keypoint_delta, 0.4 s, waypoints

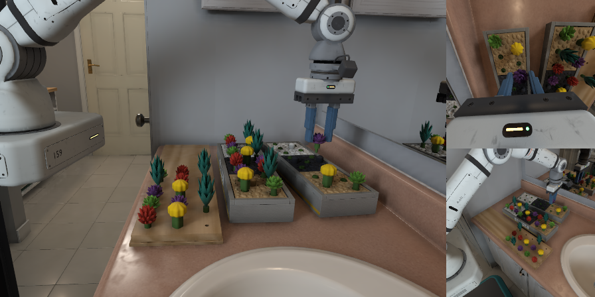R 210 156 644, -1 100 1, -98 -1 -19, 33. Base. Camera 302, 1 28 96, 100 -2 0

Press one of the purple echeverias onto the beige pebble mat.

R503533503470499494535500507 B500500500
